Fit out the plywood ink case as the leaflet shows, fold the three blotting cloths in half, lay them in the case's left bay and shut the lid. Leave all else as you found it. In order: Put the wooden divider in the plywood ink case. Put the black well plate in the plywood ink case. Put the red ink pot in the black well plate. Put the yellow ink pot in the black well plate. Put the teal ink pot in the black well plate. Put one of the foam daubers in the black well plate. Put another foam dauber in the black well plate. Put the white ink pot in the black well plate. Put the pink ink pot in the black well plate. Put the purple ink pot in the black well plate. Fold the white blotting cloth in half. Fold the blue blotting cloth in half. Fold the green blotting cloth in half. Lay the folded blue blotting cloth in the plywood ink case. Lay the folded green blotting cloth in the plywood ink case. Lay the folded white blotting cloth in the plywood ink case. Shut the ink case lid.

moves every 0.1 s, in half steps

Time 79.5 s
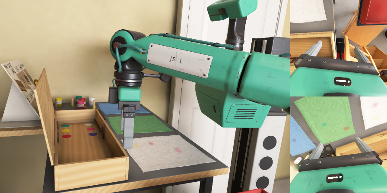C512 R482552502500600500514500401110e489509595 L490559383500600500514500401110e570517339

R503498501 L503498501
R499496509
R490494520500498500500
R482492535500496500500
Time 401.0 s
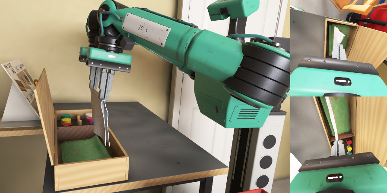C512 R456540439488599496407488464002e490484532 L471540401489599496407488464002e549512351

R455498483497500505500 L457496483
R457500484 L455500485497500505500
R457500484499500504500 L455500485
R457502484497500505500 L457500484497500505500
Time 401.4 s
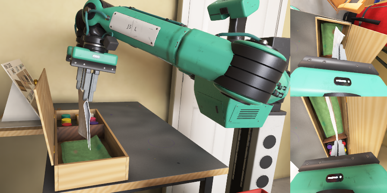C512 R446540435486599495408485464002e490488525 L461541396486599495408485464002e545512354

R459502484497500505500 L460500486
R464500486497500505500 L464500486497500505500
R472500490 L471500488
R479500494 L479500494
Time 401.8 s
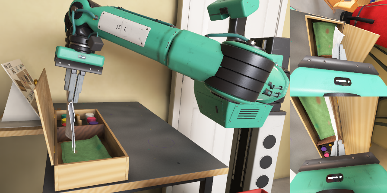C512 R438541432484598494408483465002e491492518 L453541393484599494408483464002e541512356

R486500496499500503500 L486498496
L494498500499500503500
hold
hold
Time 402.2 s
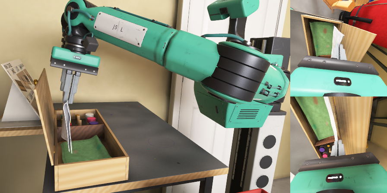C512 R436541431483598493408482465002e491493516 L451541392483598493408482464002e541512357

hold
R501498504
hold
hold
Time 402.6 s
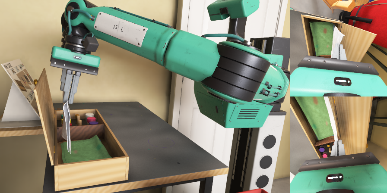C512 R436541431483598493408482465002e491493516 L451541392483598493408482464002e541512357

hold
hold
L503498501500500500500
hold
hold
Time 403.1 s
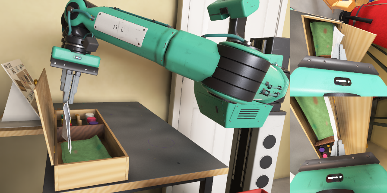C512 R436541431483598493408482465002e491493516 L451541392483598493408482464002e541512357

L501496504
hold
hold
hold
hold
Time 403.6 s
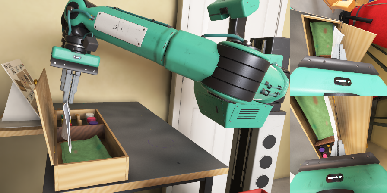C512 R436541431483598493408482465002e491493516 L451541392483598493408482464002e540512357

hold
R503502503 L501502502
R501508504e501506489 L501508502
R501514504e501506489 L501516504
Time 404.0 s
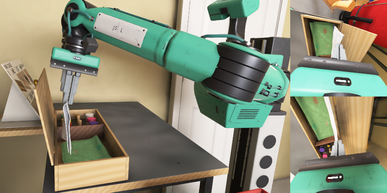C512 R436542431483598493408482465002e491493516 L451542392483598493408482464002e540512357

R501518504500500500500 L501520504e498506501
R501522504 L501522504502500499500e496506501
R499526504 L499522504
R497526503500500500500 L496526501
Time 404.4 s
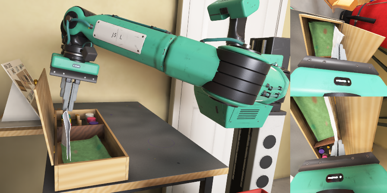C512 R435547431483598493408482465002e491495517 L450547393484599494408483464002e541514357

R492524502 L492526501
R489522499 L489522497
R489522497500500500500 L487522498
R486522496 L484522497
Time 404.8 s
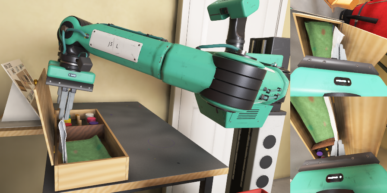C512 R433552430484598494408483465002e490499515 L448553392484599494408483464002e540517357

R487522498 L486522496
R496522501502500499500 L496518499499500498500
R506516504501500497500 L506516504501500497500
R517514507 L516514510
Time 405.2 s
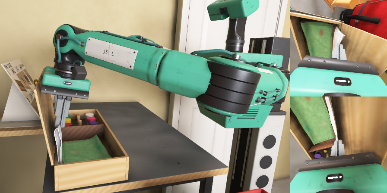C512 R431557430485599495408484464002e490503512 L446558391485599495408484464002e539519358

R525514511 L522512510500500500500
R527514512 L525512511
R527512512 L527512512
R525512513 L527514512
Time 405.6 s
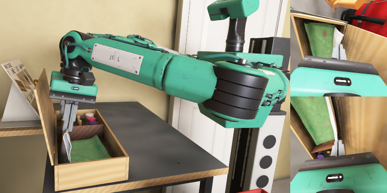C512 R436560432485599495408484464002e488502518 L451561393485599495408484464002e541521355

R527512512e494494514 L526514510
R525514511 L525514511
R525514511 L524514509e510502493
R525516511 L525514511
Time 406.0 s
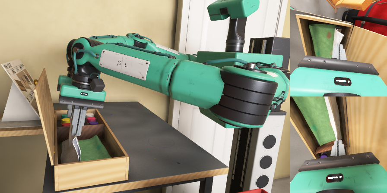C512 R441564433485599495408484464002e487500522 L456565395485599495408484464002e544522353

R523516512 L522514510
R522516510 L522516510
R522518510 L522518510
R522518510 L522518510
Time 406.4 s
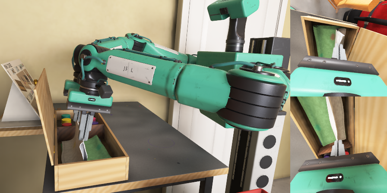C512 R445568435485599495408484464002e485500526 L460568396485599495408484464002e547523351

R522518510 L522518510
R522518510 L522518510
R522518510 L521518508
R520518510 L520518508
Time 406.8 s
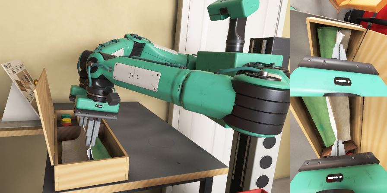C512 R449572437485599494408484464002e484500528 L464573398485599495408484464002e549525350

R520520510 L520520510
R520520508e498504501 L520520510
R520520508e498504501 L520520508
R520520508e497506499 L520520508
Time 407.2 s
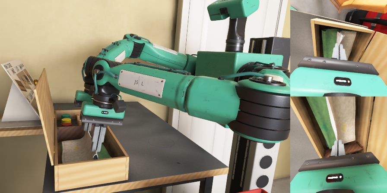C512 R453577438485599495408484464002e484500530 L468577399485599495408484464002e552527348

R520522508 L520522508
R520522508 L518520509
R518520509 L518520509
R516516510 L517516507
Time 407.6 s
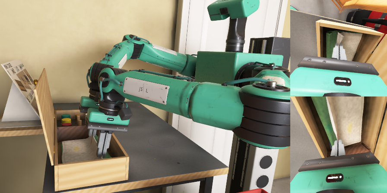C512 R457582440485599495408484464002e483502531 L472582401485599495408484464002e553529347

R513512506 L514512506
R512508505 L510508505
R508506504 L508506504
hold
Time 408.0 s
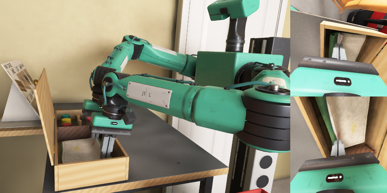C512 R459584440485599495408484464002e483502532 L474585401485599495408484464002e554530347

hold
L501498504
hold
R503498503
R506498504500500500500 L503498503500500500500
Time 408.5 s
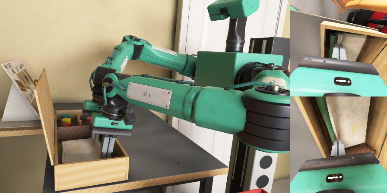C512 R459584440485599495408484464002e483502532 L474585402485599495408485464002e554530347

R508498504501500497500 L508496504501500497500
R512498505 L510496505
R514498504501500497500 L510498505501500497500
R512498505501500497500 L510498505501500496500
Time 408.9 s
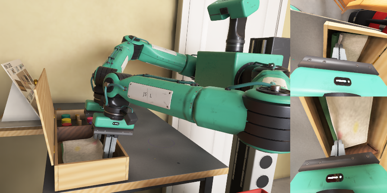C512 R461584441487599496408487464002e483502532 L476585402488599496408487464002e555531347

R510498505 L508498506
R506500504499500498500 L506498504
R503498503
hold
hold
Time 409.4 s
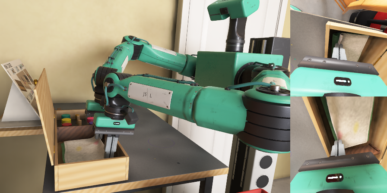C512 R462584441489599496407488464002e483502532 L476585403489599496407488464002e555531347

R501498502500500500512 L501496502500500500513
hold
hold
hold
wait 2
